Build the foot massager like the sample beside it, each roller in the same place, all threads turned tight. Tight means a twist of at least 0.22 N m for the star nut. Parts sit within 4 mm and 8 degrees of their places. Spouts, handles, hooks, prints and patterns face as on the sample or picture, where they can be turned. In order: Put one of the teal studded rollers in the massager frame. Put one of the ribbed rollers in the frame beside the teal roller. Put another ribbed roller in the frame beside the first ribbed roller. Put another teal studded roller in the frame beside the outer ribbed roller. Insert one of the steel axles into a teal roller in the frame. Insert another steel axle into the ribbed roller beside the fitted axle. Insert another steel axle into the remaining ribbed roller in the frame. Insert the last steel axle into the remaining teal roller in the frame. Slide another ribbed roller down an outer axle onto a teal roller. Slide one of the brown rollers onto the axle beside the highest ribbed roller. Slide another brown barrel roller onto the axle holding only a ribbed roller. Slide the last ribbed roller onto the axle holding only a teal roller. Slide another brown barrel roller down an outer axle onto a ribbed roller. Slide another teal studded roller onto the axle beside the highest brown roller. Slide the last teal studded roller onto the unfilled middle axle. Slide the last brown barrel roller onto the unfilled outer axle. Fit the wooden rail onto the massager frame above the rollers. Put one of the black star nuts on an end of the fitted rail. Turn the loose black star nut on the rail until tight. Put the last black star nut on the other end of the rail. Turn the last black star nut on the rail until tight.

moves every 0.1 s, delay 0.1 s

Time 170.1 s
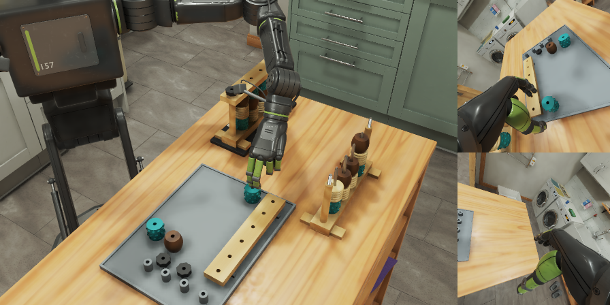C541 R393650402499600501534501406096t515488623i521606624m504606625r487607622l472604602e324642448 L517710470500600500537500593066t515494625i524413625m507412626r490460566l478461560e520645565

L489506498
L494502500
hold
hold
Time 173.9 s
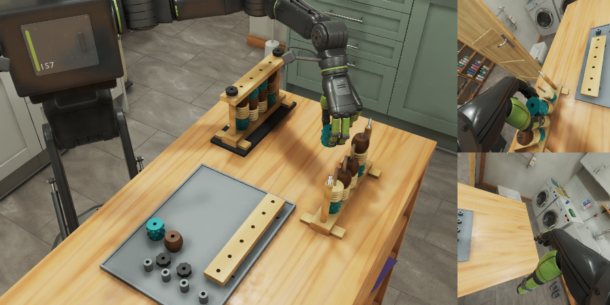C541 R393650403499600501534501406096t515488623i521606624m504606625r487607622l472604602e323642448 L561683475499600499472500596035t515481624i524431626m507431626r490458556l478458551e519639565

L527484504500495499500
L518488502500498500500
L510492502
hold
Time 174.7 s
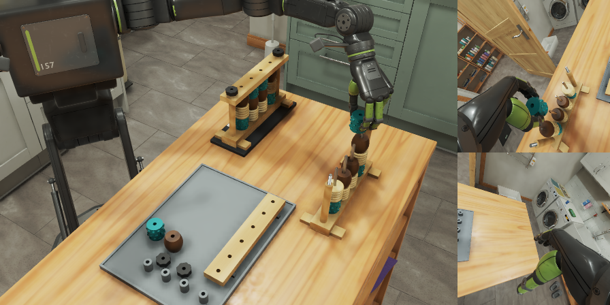C541 R393650403499600501534501406096t515488623i521606624m504606625r487607622l472604602e323642448 L575675477500600499463500593035t515481625i524431625m507431626r490457556l478458551e519636557

L498508501500500499500
L497516500501499499500
L496522500501499499500
L497522500500500499500
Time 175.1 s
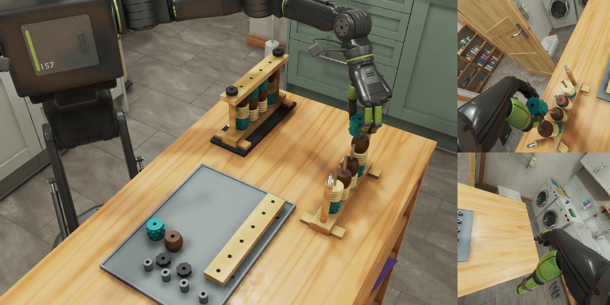C541 R393650403499600501534501406096t515488623i521606624m504606625r487607622l472604602e323642448 L574681477501600500462500592035t515481625i524431625m507431626r490457556l478458551e519638558

L498519501
L499520501
L499523501
L500524501
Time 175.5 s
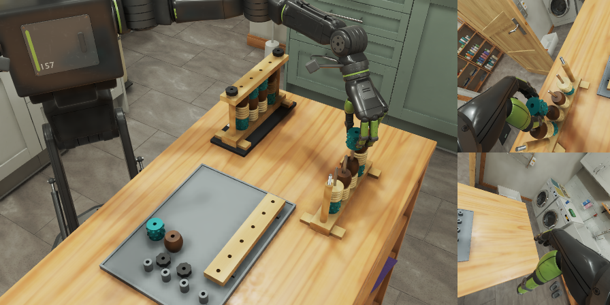C541 R393650403499600501534501406096t515488623i521606624m504606625r487607622l472604602e323642448 L574691477501600500462500593035t515481625i524431625m507431626r490457556l478458551e519641559

L500522501
L499516501
L498509501
L498503501
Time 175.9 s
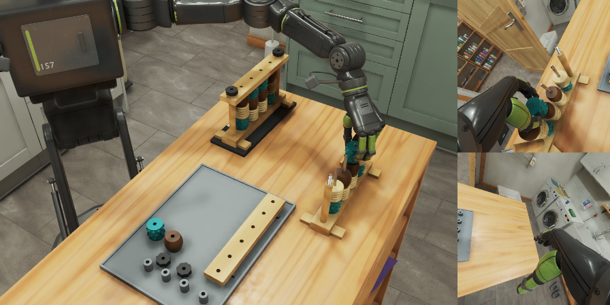C541 R393650403499600501534501406096t515488623i521606624m504606625r487607622l472604602e323642448 L575700477501600500462500593035t515481625i524431625m507431626r490457556l478458551e519644558

hold
hold
Lt501489498i500505499m499506498
L498498501500499500500t500496500i500502500m500502500
Lt500501500i500499500m500499500
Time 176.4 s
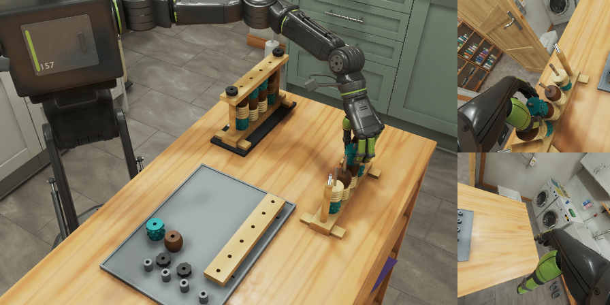C541 R393650403499600501534501406096t515488623i521606624m504606625r487607622l472604602e323642448 L575700477501600500462500593035t515481625i524431625m506431626r490457556l478458551e519644558

L498496501500500500500t500503500i500497500m500497500
L499493501t500505500i500495500m500495500
L499489500t500515499i499482500m500482499r500502503l500502504e499494496
L498481500t500510500i499484500r500501503l500501503
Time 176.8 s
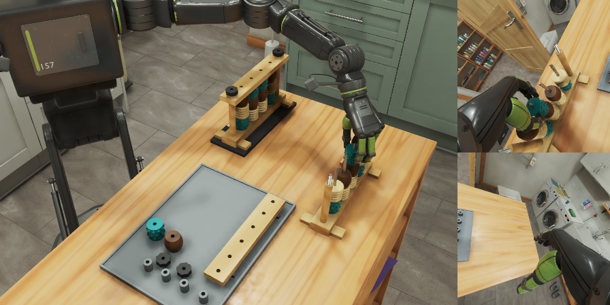C541 R393650403499600501534501406096t515488623i521606624m504606625r487607622l472604602e323642448 L575699477501600500462500592045t515486625i524427626m506426626r490457556l478458551e519643558

L496473500m500489499r500502506l501502505
L489471499500501500500r500501504l501500503
L480473495500502500500t500499500l500500503
L467479491500504500500r500500502l500500502
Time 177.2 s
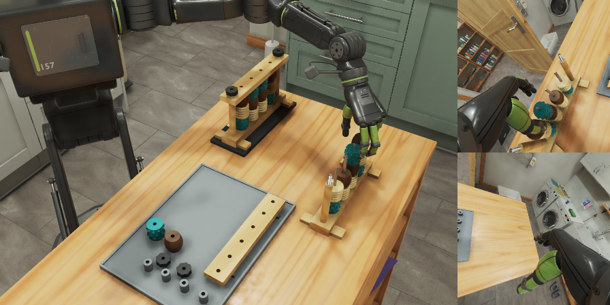C541 R393650403499600501534501406096t515488623i521606624m504606625r487607622l472604602e323642448 L573690476501600500462500593068t515495625i523413626m506412625r490459562l478460556e519640559

L456487488500505500500r500500502
L450495487500508500500r500500502l501500501
L447500486500510500500m500501500r500500502l501500501e500497503
L447505485500511500500
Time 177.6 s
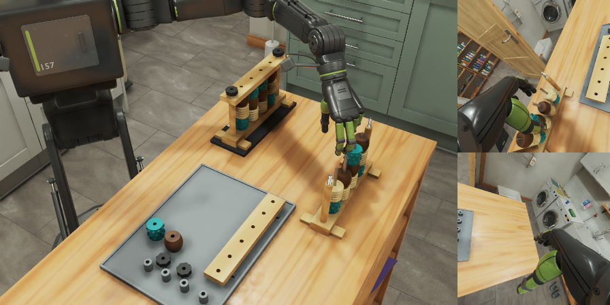C541 R393650403499600501534501406096t515488623i521606624m504606625r487607622l472604602e323642448 L557685471501600500470501595067t515494625i523412626m506412625r490459564l478460558e519639564

L446507485500512500500l500501501
L446509486500512501500r500501501
L447509486500512501500
L448511485500512501500e499496487
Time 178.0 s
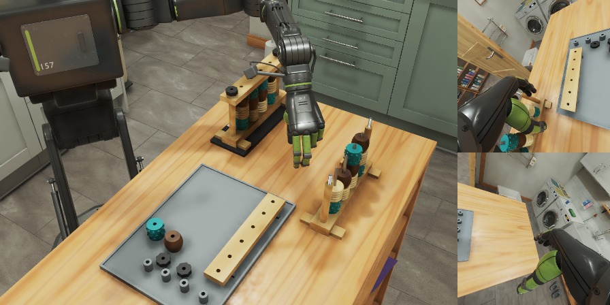C541 R393650402499600501534501406096t515488623i521606624m504606625r487607622l472604602e323642448 L534688464502600500486500599066t515494625i523412626m506413625r490460565l478461559e519639563

L448512485500512500500
L448512486500511500500
L448513486500511501500
L448514486500512501500
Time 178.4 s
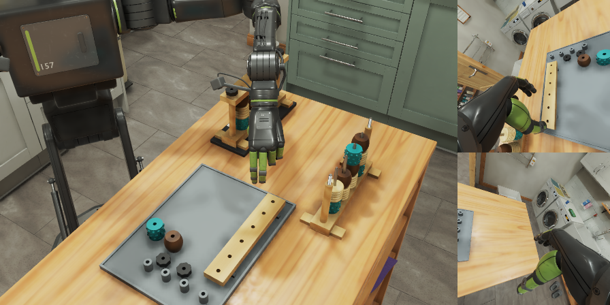C541 R393650403499600501534501406096t515488623i521606624m504606625r487607622l472604602e323642448 L512693457501600500504500600066t515494625i523412626m506413625r490460566l478461559e519638557

L448514486499512500500e495498472
L449514487499512500500
L449515487500512500500
L448516487500511501500
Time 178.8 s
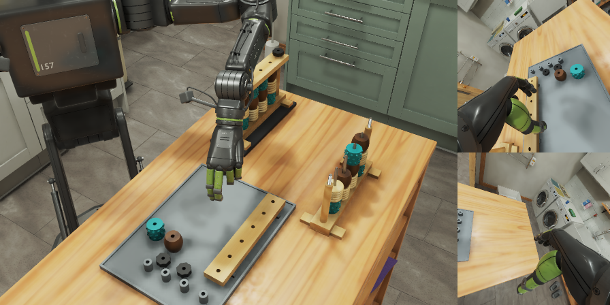C541 R393650402499600501534501406096t515488623i521606624m504606625r487607622l472604602e324642448 L491700451501600499521500598066t515494625i523412626m506413625r490460566l478461559e517637546

L449515487500510501500
L451515488500508500500e486503464
L455515488499506500500e484501465
L462513490499504500500
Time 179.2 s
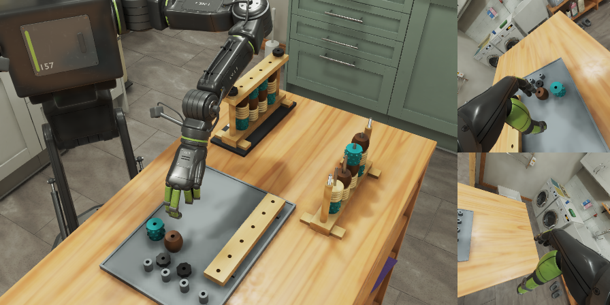C541 R393650402499600501535501406096t515488623i521606624m504606625r487607622l472604602e323642448 L470707445500600500535500594066t515494625i523412626m506413625r490460566l478461559e513639532

L470510493
L479505496500501500500
L487503498
hold
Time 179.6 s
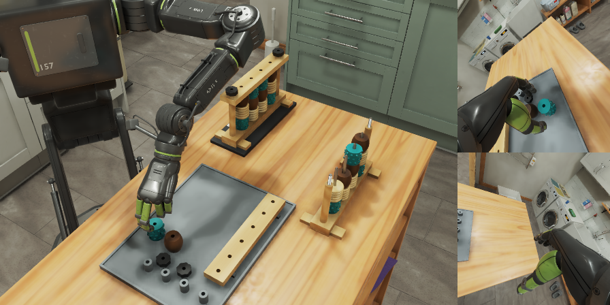C541 R392650402499600501534501406096t515488623i521606624m504606625r487607622l472604602e323642448 L456712441501600500539500592066t515494625i523412626m506413625r490460566l478461559e508640522

hold
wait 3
L500499501
hold
hold
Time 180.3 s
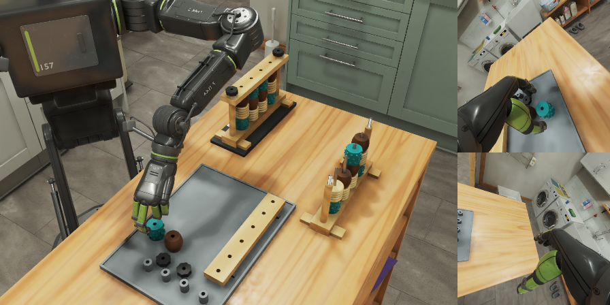C541 R392650402499600501534501406096t515488623i521606624m504606625r487607622l472604602e323642448 L455713440501600500539500592066t515494625i523412626m506413625r490460566l478461559e507640521

L500499502
hold
L500500501t500496500i500504500m500505500
L500502501
L499505501i500504500m500505500
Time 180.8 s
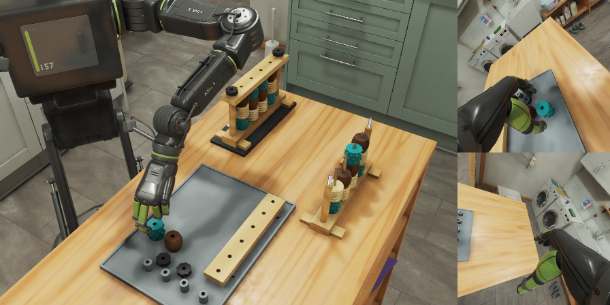C541 R392650402499600501534501406096t515488623i521606624m504606625r487607622l472604602e323642448 L455713440501600500539500592060t515491625i523415626m506417625r490460566l478461559e507641521

L499511501499500501500t500497500i500504500m500505500
L499517501t500496500i500504500m500505500
L500520501i500505500m500505500
L499518501t500496500i500505500m500505500
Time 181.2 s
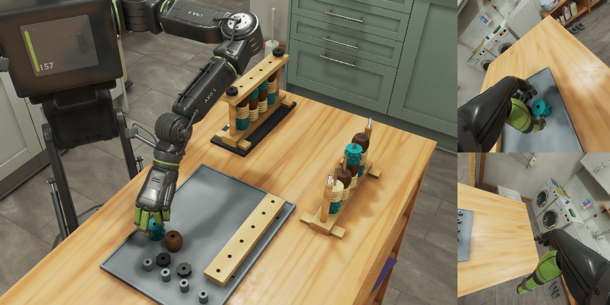C541 R392650402499600501534501406096t515488623i521606624m504606625r487607622l472604602e323642448 L455719440500600499539501592053t515488625i523419626m506422625r490460566l478461559e507644521

L499514502t500496500i500505500m500505500
L500508501t500496500i500505500m500505500
L500503501t500496500i500505500m500505500
Lt500495500i500505500m500505500
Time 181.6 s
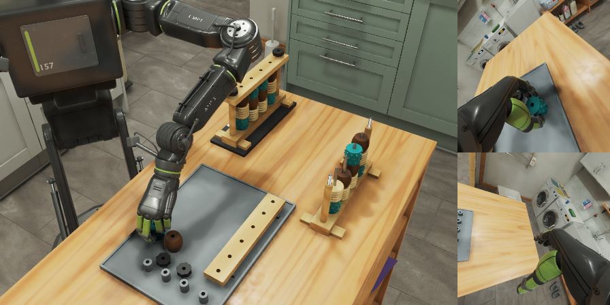C541 R392650402499600501534501406096t515488623i521606624m504606625r487607622l472604602e323642448 L455724440500600499539501592042t515484625i523426626m506428625r490460566l478461559e507647520

Lt500495500i500506500m500505500
Lt500500499i500506500m500499500
L500498501t500496499i500501499m500501499
L500495501t501490499i500502499m500503499r500499499l501500499
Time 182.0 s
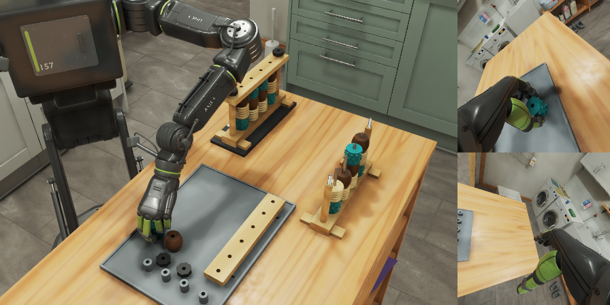C541 R392650402499600501534501406096t515488623i521606624m504606625r487607622l472604602e323642448 L455724440500600499539501592038t515483625i523431626m506430625r490460566l478461559e507648520

L500490501t501487499i500503499m500505499r500500497l501500497e501493499
L501482504t501491499m500504499e501488502
L504475507t501491498i499506499m500505498r500500497l501500497
L514472513500499500500r500500497l501499497
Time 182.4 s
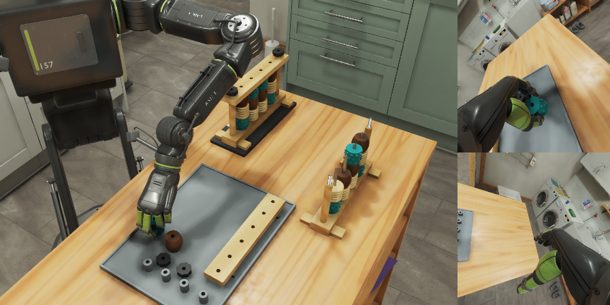C541 R392650402499600501535501406096t515488623i521606624m504606625r487607622l472604602e323642448 L456718441500600499539501592036t515481625i524429626m506430625r490460563l479461556e508643522

L524469518500497500500r500500497
L534470520500494500500t501490499r500500497l500500498
L541472520500491500500t501489498m500505499r500499497l500500498
L546474518500489500500t501488498
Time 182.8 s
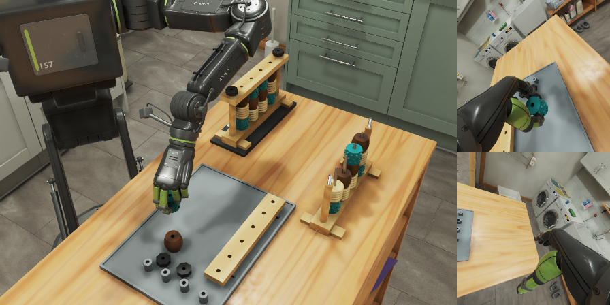C541 R392650403499600501534501406096t515488623i521606624m504606625r487607622l472604602e323642448 L470706449500600498531502595036t515481624i524430625m506431625r490460559l479460553e515638537

L547476516501489500500t501487498i499506499m500506499r500499498l500499498e509494533
L548478514501488500500e507493532
L549480513500488499500t501487498i499507498m500506498r499499498l500499499
L550480512500488499500l500499499
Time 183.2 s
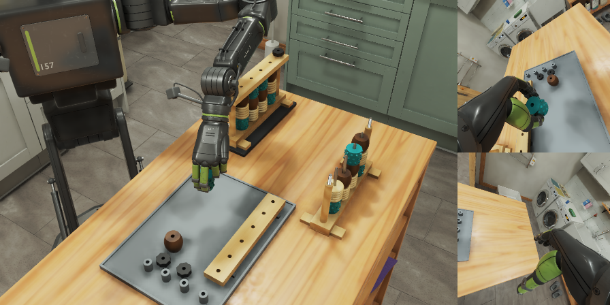C541 R393650402499600501534501406096t515488623i521606624m504606625r487607622l472604602e323642448 L488697455500600499516501599035t515480624i524430626m507431625r490459557l479460552e518637548

L550481511500488500500
L550482509500488500500r500498499
L551483509501487500500
L551483509501487499500e500496510
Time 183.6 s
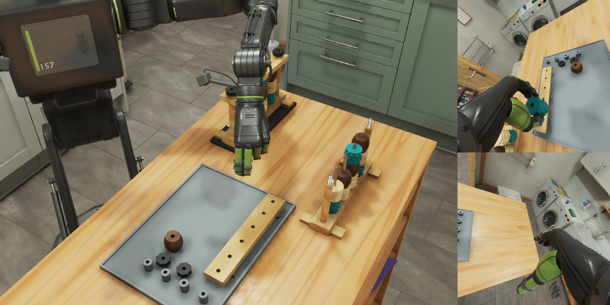C541 R393650403499600501534501406096t515488623i521606624m504606625r487607622l472604602e323642448 L513689460500600499496501600035t515481624i523430625m507431625r490457556l478459551e519638560

L551483508500488499500
L551484507500488499500
L551485507500488500500
L551485507500488499500
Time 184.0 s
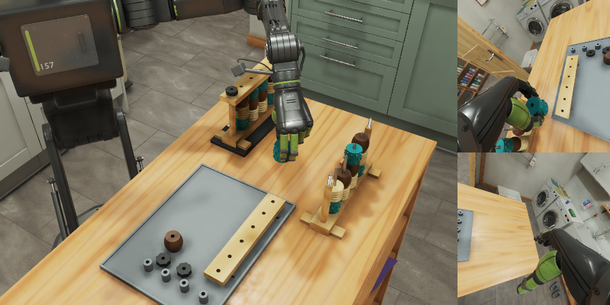C541 R393650403499600501534501406096t515488623i521606624m504606625r487607622l472604602e323642448 L535683464500600499478501598035t515481624i523430625m507431625r490457556l478459551e519637563

L551485506500489499500
L549486505500491499500
L546487504500493499500e498493483
L539489504500496499500
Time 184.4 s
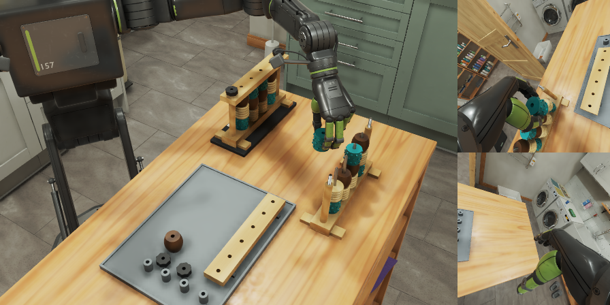C541 R393650403499600501534501406096t515488623i521606624m504606625r487607622l472604602e323642448 L555679466500600499466501594035t515481624i523430625m507431625r490457556l478459551e519636560

L531490503500498499500
L520494502
L511496501
L504497502
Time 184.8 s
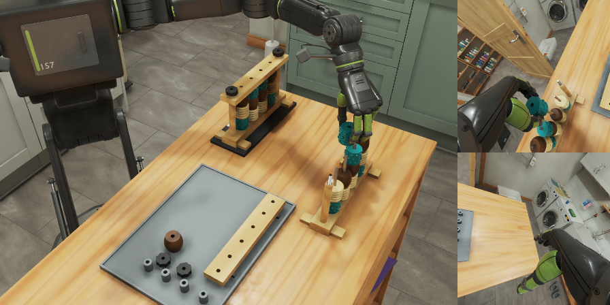C541 R393650402499600501534501406096t515488623i521606624m504606625r487607622l472604602e323642448 L567676467500600500463501593035t515481624i523430625m507431625r490457556l478459551e518635553

hold
hold
hold
hold
hold
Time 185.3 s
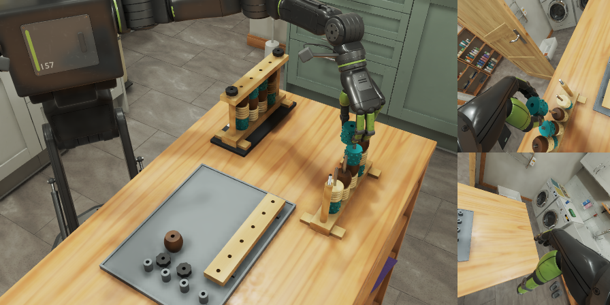C541 R393650403499600501534501406096t515488623i521606624m504606625r487607622l472604602e323642448 L568676467501600500463501593035t515481624i523430625m507431625r490457556l478459551e518635552

hold
L497498500
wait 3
L498502501
L498508501500499499500
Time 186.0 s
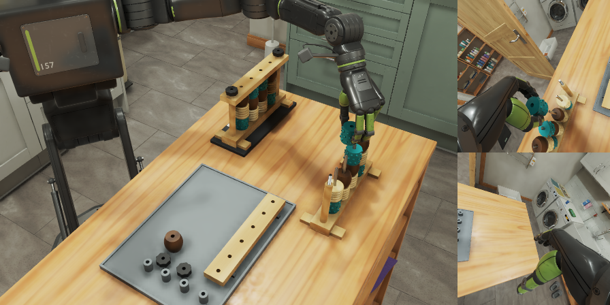C541 R393650403499600501534501406096t515488623i521606624m504606625r487607622l472604602e323642448 L568675467501600500463501593035t515481624i523430625m507431625r490457556l478459551e518635552

L498517502500499498500
L498522502
L499523502500500499500
L499520501
